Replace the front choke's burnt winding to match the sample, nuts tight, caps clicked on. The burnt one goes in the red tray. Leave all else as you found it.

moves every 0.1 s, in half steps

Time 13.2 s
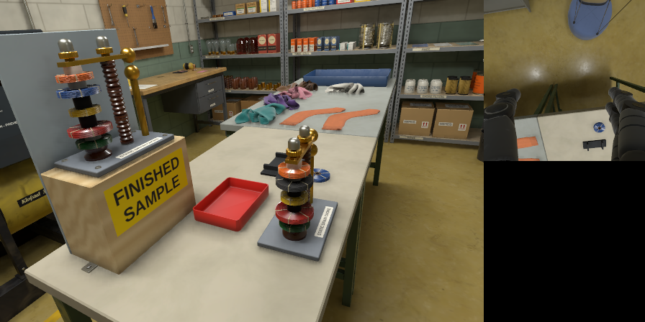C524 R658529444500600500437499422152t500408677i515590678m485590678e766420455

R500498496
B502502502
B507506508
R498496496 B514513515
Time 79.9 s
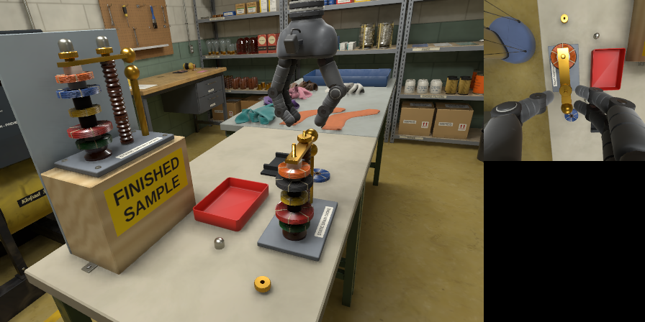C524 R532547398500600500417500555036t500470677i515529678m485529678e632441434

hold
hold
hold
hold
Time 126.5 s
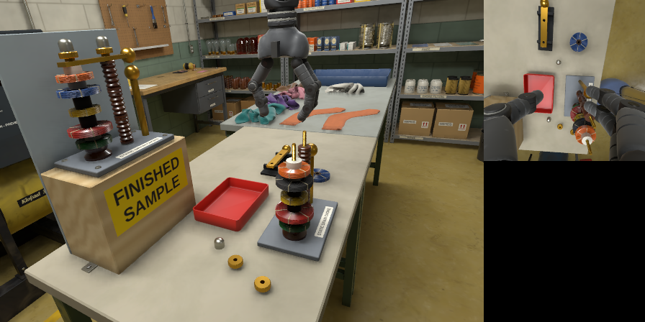C524 R524549420500600501589501455075t500450677i515548678m485548678e629432430

R499460392e481438461
R499464392498498500500e482452467
R499472390e483474481
R499482390
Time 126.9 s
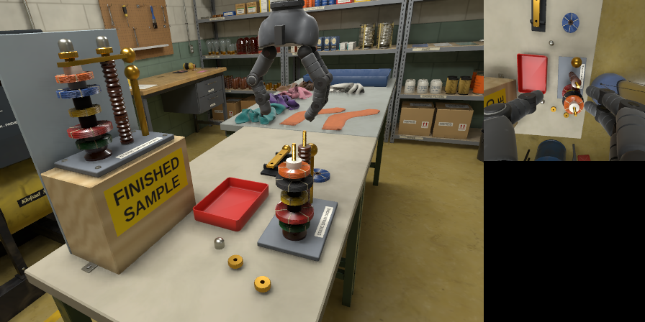C524 R523542397500600502590501456075t500450677i515548678m485548678e626421422

R500500400
R499514416
R498522444496498500500
R500522472
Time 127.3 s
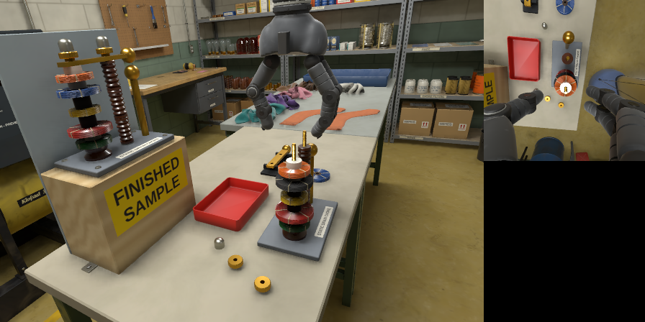C524 R523546382500600501590500456075t500450677i515548678m485548678e619418420

R501514490
hold
hold
R502496496500500500500
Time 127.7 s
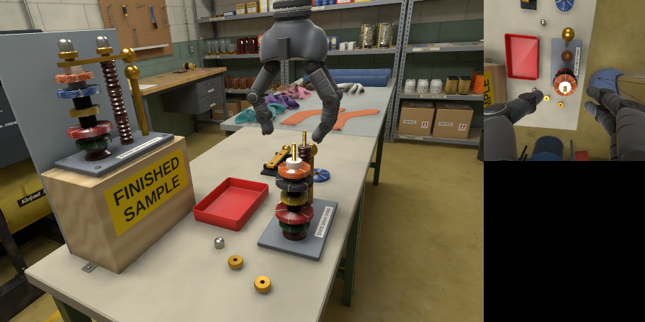C524 R523547382500600500590500456075t500450677i515548678m485548678e618420421

R502498498
R502510498
R502524498
R502546498
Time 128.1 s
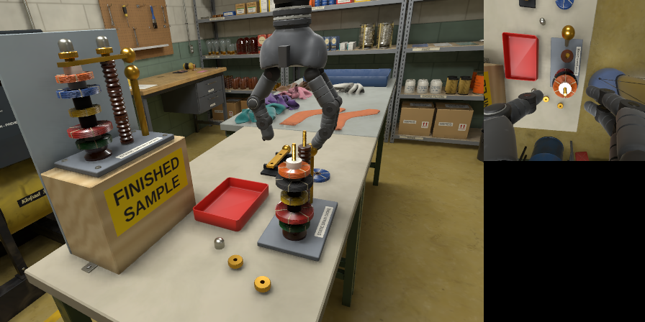C524 R523551382500600500590500456075t500450677i515548678m485548678e617421422

R502562498
R504564498
R504552498
R504534498
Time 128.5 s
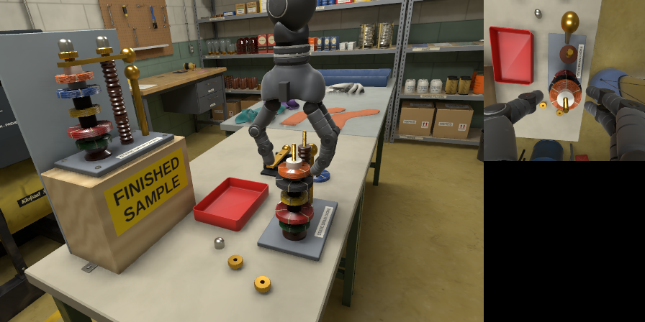C524 R523564382500600500590500456075t500450677i515548678m485548678e611427425

R504518498
R502506496
hold
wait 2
Rt500505500i500495500m500495500
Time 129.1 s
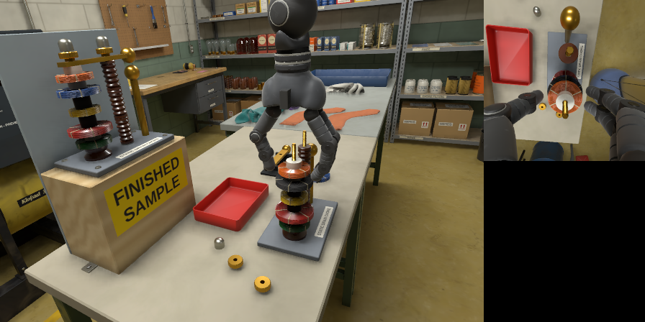C524 R523566382500600500590500456075t500450677i515548678m485548678e609428426

hold
Rt500505500i500495500m500495500
Rt500505500i500495500m500495500
Rt500505500i500495500m500495500
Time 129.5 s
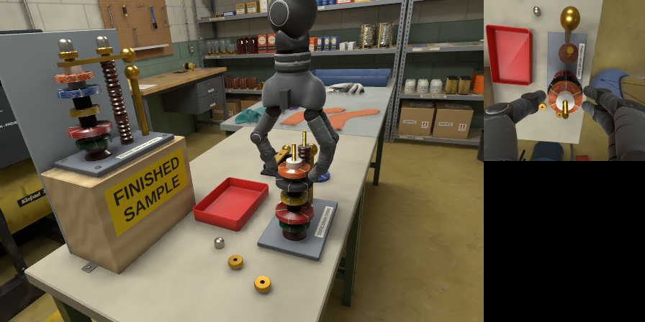C524 R523566382500600500590500456064t500456677i515543678m485543678e610428426

Rt500505500i500495500m500495500
Rt500505500i500495500m500495500
Rt500505500i500495500m500495500
Rt500499500i500500501m500499500
Rt500506499i500496499m500496499
Rt500512497i500492498m500492498
Rt500517496i500488497m500488497
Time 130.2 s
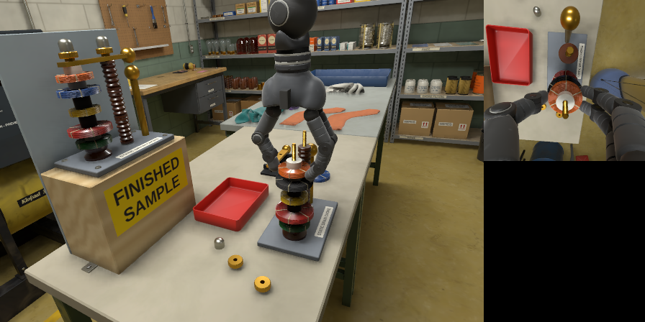C524 R523566382500600500590500456053t500462676i515537678m485537678e609428426

hold
Ri500488498m500488498
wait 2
R502492498
R502486498
R502476498
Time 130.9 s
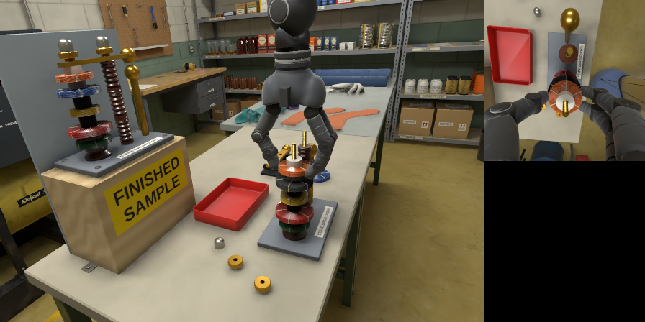C524 R523565382500600500590500456053t500462676i515537678m485537678e610428425

R502464498
R502444498
R502428496
R502428496
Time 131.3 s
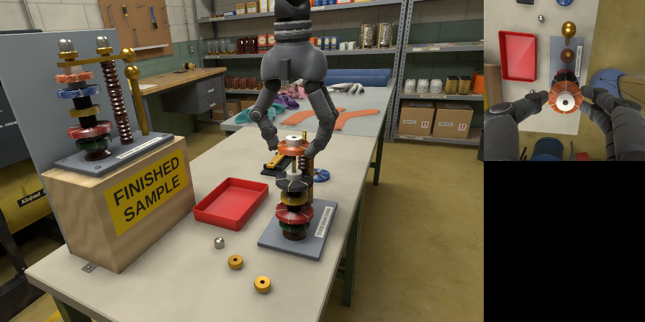C524 R523553382499600500590501456053t500462676i515537678m485537678e615423423

R504436500
R509454511
R514470525
R525484548
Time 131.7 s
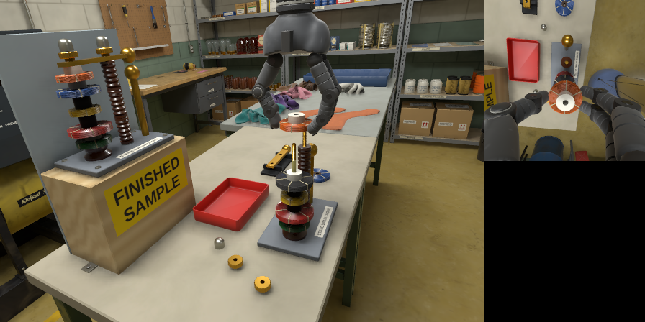C524 R525544386500600500590500456053t500462676i515537678m485537678e622420422

R534492564
R534504560
R527512544
R513516521502500498500
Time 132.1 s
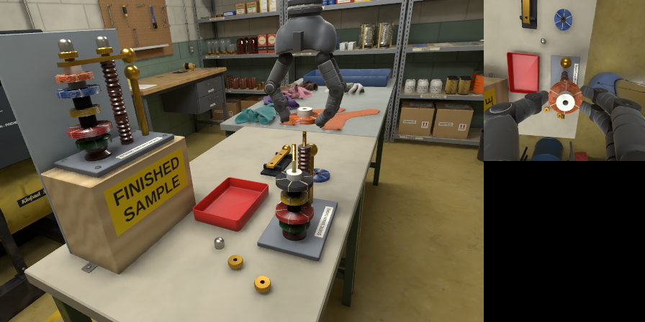C524 R531546398499600499590500456053t500462676i515537678m485537678e632425426

R504516504
R502508498
hold
R504496498
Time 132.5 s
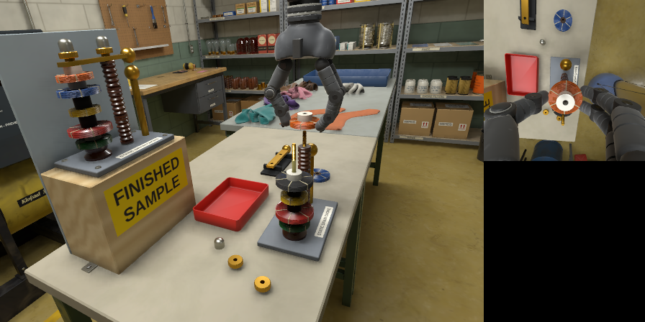C524 R531549398500600500590500456053t500462676i515537678m485537678e631426426

hold
R502498498
R500504498
R500510498
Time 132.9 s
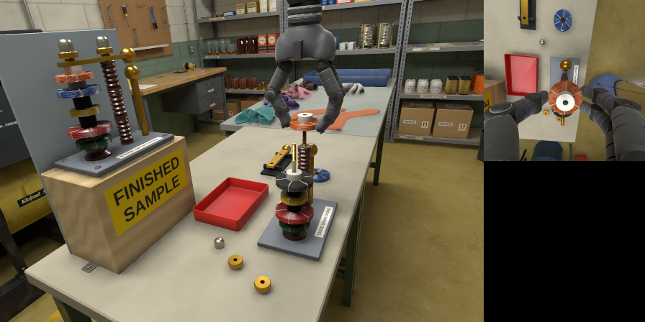C524 R531550399500600500590500456053t500462676i515537678m485537678e631426426

R502512498
R502510498
R502508498
R502506496
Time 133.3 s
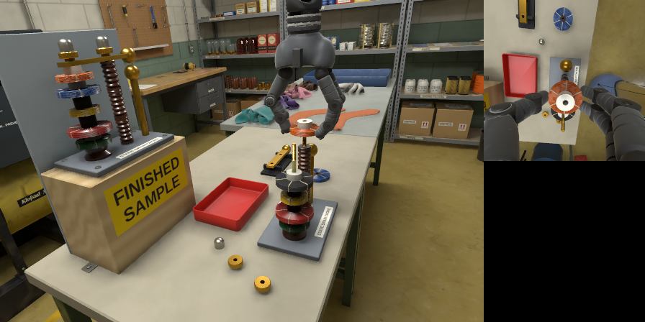C524 R531552399500600500590500456053t500462676i515537678m485537678e630428427

R502502496
hold
hold
R502506498
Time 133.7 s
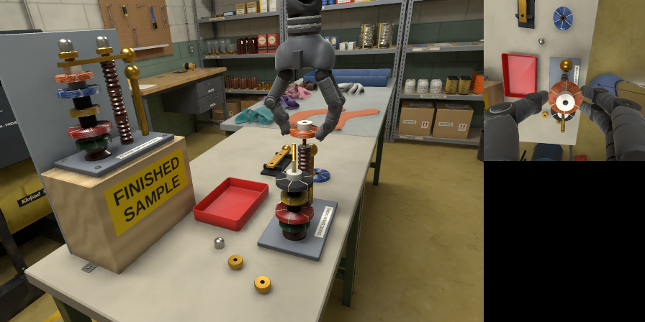C524 R531553399500600500590500456053t500462676i515537678m485537678e630428428

R502516498
R502524498
R502526498
R504520496
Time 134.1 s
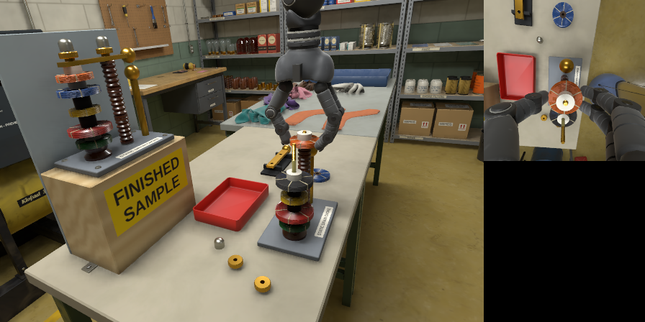C524 R531559399500600500590499456053t500462676i515537678m485537678e628431429

R502510498
R502502498
hold
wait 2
Rt500508499i500494499m500494499
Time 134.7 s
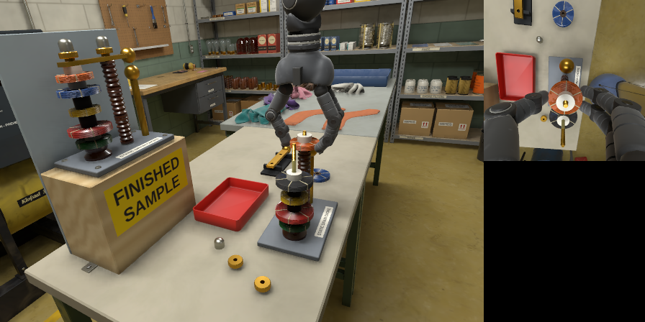C524 R531560399500600500590500456053t500462676i515537678m485537678e627432430

R504496498t500499500i500499500m500499500
Rt500498500i500501500m500501500
R502494496t500498500i500503500m500503500
R502486496t500497500i500504500m500504500
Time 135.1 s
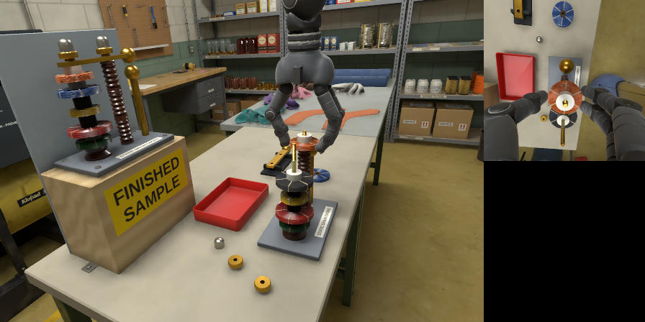C524 R531560399500600500590500456057t500459677i515539678m485539678e628432430

R502474498t500493500i500508500m500508500
R502456498t500485500i500515500m500515500
R502444496
R499448492t500492500
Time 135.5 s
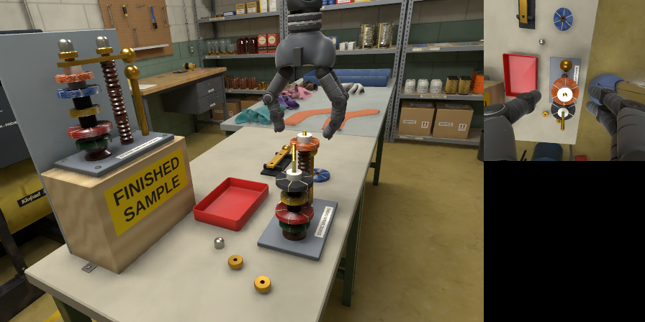C524 R531550398500600500590500456085t500445677i515553678m485553678e630428427

R495458484
R484472465500500500500i500501500
R474480444
R470490434
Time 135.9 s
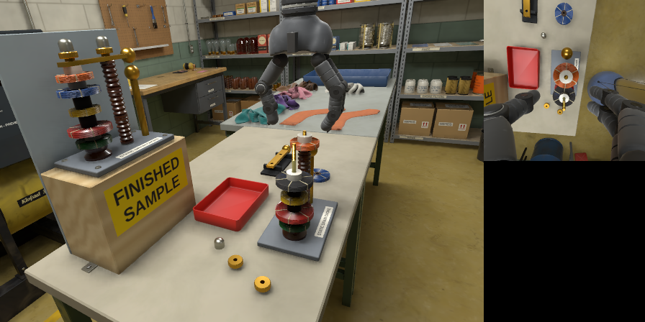C524 R527545390500600500590500456088t500444677i515554678m485554678e626423424

R472498436
R483506453
R492508474
R499504490
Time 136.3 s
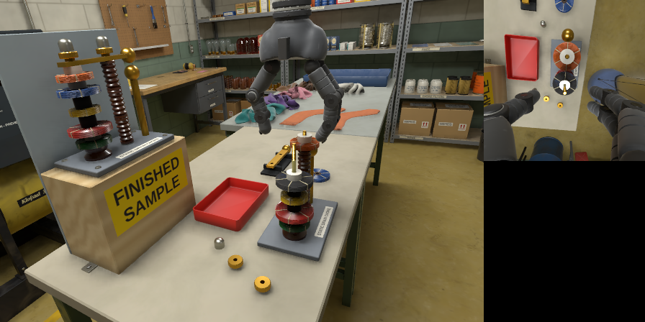C524 R523547382500600500590500456088t500444677i515554678m485554678e618420421

hold
hold
hold
R500506496
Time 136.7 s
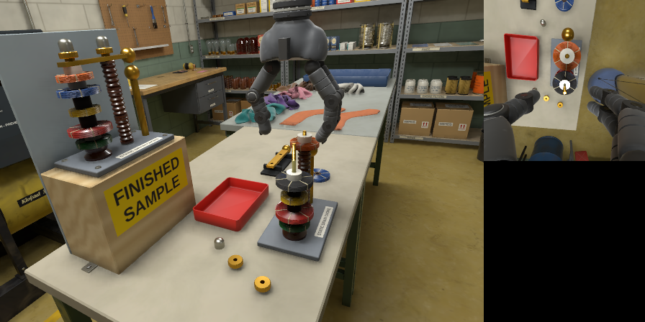C524 R523547382500600500590500456088t500444677i515554678m485554678e618420421

R500520496
R502540498
R502556498
R502568498
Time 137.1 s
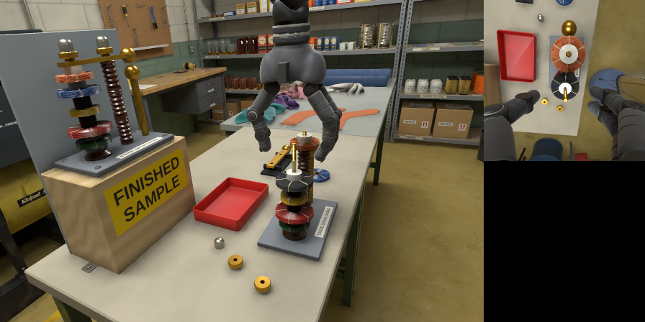C524 R523556382500600500590500456088t500444677i515554678m485554678e614424423

R502570498
R504560496
R504542496
R504526498
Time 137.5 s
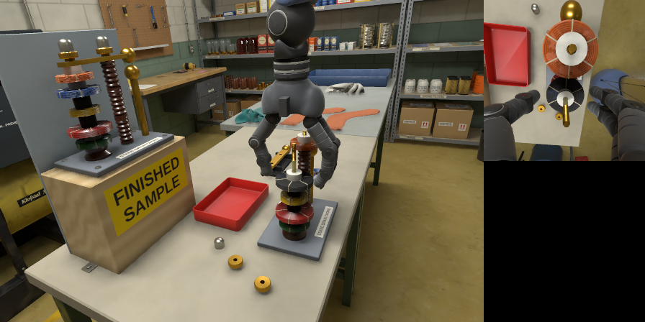C524 R523570382500600500590499456088t500444677i515554678m485554678e608430426

R502514498
hold
hold
hold
Rt500505500i500495500m500495500
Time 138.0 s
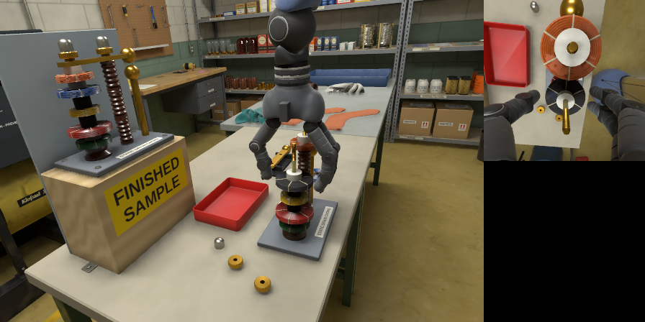C524 R523572382500600500590500456088t500444677i515554678m485554678e607431427

hold
R502498498t500505500i500495500m500495500
Rt500505500i500495500m500495500
Rt500505500i500495500m500495500
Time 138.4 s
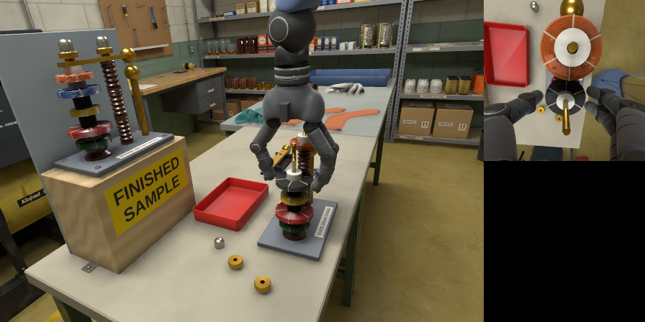C524 R523572382500600500590500456075t500451677i515548678m485548678e607431427

Rt500505500i500495500m500495500
Rt500505500i500495500m500495500
Rt500505500i500495500m500495500
Rt500501500i500499500m500499500
Rt500505499i500496499m500496499
Rt500511498i500492499m500492499
Rt500515497i500489498m500489498
hold
Rt500515497i500488498m500488498
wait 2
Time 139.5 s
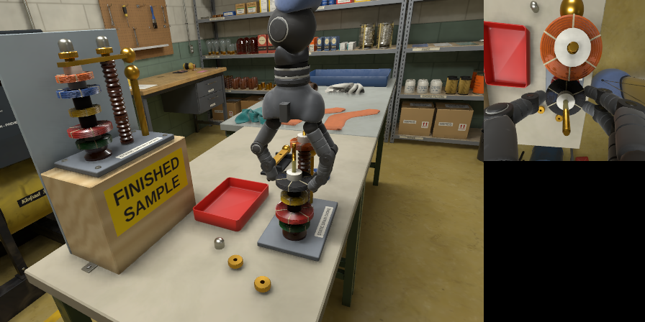C524 R523572382500600500590500456065t500456676i515543678m485543678e607431427

R502488498
R502476498
R502458496
R502440496
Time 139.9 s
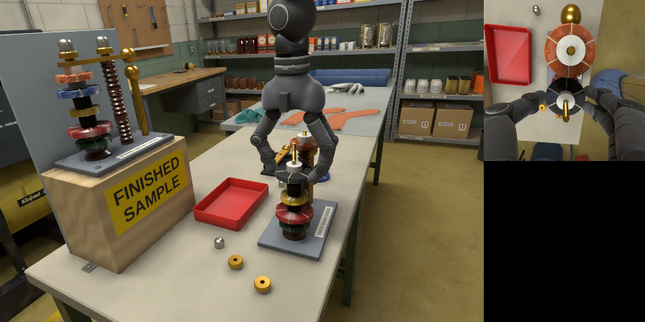C524 R523566382500600500590500456065t500456676i515543678m485543678e609429426

R502416496
R502402498
R500408498500498500500
R494428504500494500500
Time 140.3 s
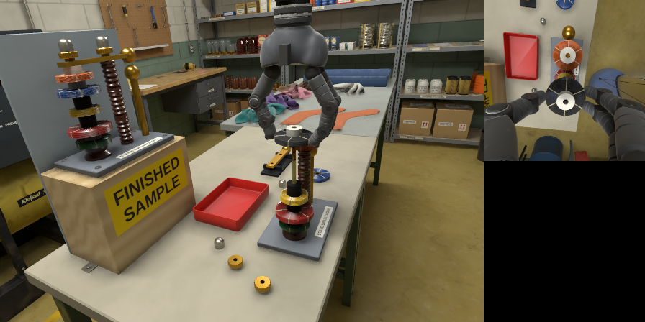C524 R523547382499600500591501458065t500456676i515543678m485543678e617422422

R475458524500482500500
R457484543502468498500
R443508554502456498500
R438524558500452500500
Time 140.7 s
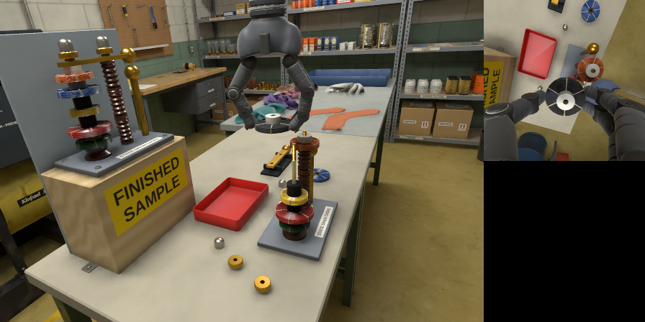C524 R513546392501600500598499482065t500456676i515543678m485543678e613418419

R440534560500452502500
R446542560502454502500
R445548556502456502500
R445554554502456502500
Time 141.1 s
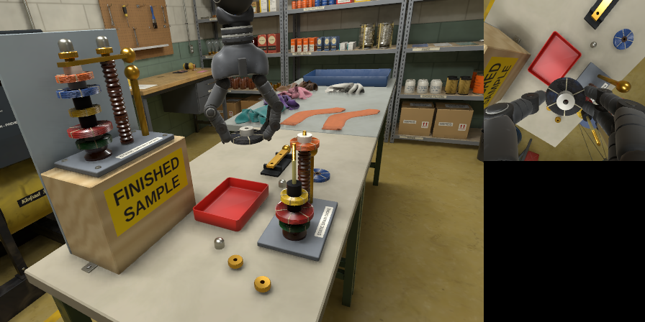C524 R500557405501600500599499517065t500456676i515543678m485543678e600420418

R449562551502460502500
R455570547500462502500
R461582541500466504500
R468588534502474504500
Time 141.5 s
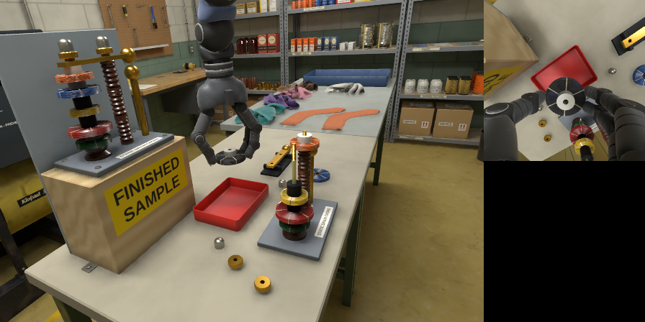C524 R489574415501600500590499543065t500456676i515543678m485543678e586426417

R481588521502484502500
R493580508500492502500
R500558500
R504536498
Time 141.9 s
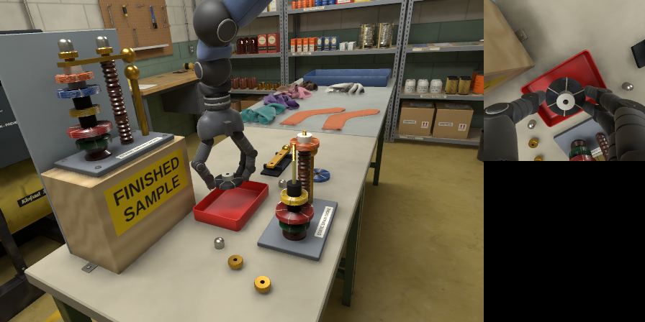C524 R487590417501600500588499548065t500456676i515543678m485543678e576435419

R504514496
hold
hold
hold
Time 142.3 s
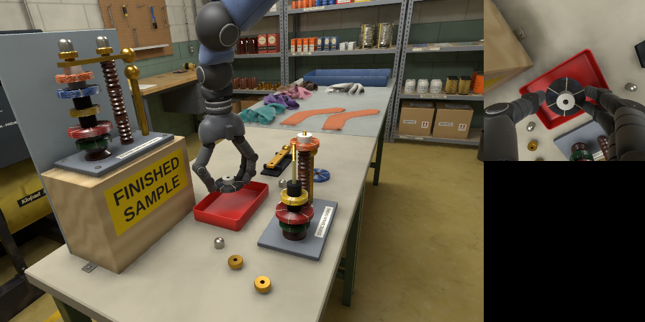C524 R487591417500600500588500548065t500456676i515543678m485543678e576436420

R506506496502494502500
R510518493502488502500
R511530491500488500500
R508538494500492500500
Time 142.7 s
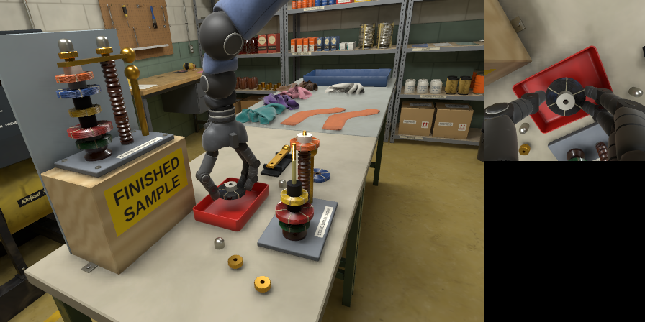C524 R489597416500600500584500554065t500456676i515543678m485543678e575438420

R506536496500496500500
R504528498
R502518498
R502512498
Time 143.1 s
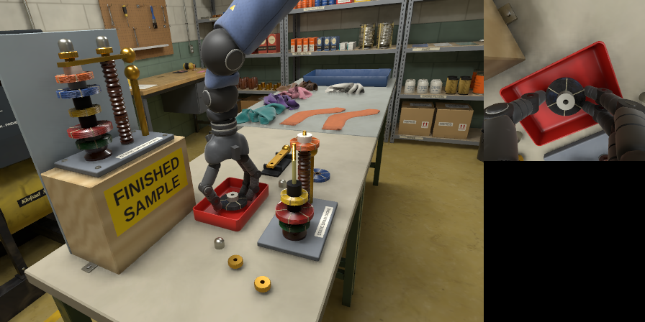C524 R489604416500600500584500555065t500456676i515543678m485543678e572441420

hold
hold
hold
hold
R502498498
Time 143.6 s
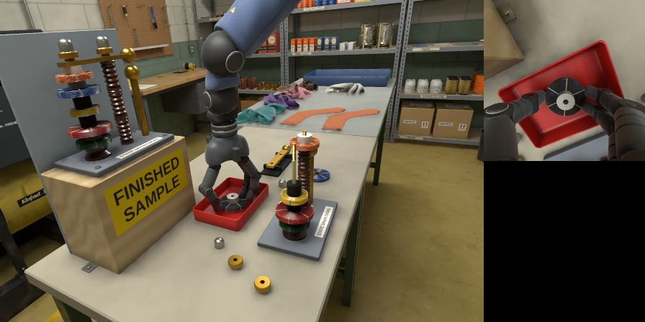C524 R489604416500600500584500555065t500456676i515543678m485543678e572442421

hold
R502498498
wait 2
Rt500507499i500494499m500494499
R502496498t500499500i500499500m500499500
Rt500499500i500502500m500502500
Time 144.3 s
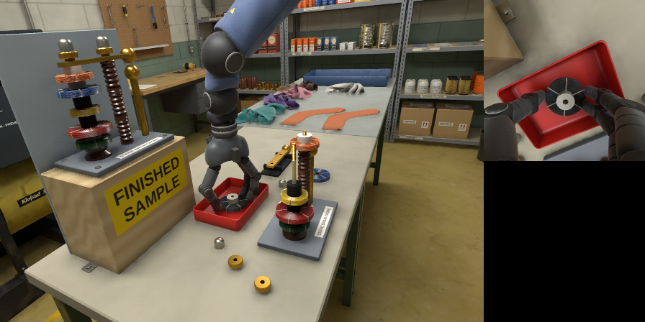C524 R489604416500600500584500555066t500455676i515544678m485544678e571442421

R502494498t500498500i500503500m500503500
R502484498t500497500i500504500m500504500
R504470498t500492500i500508500m500508500
R502450496t500491500i500508500m500508500
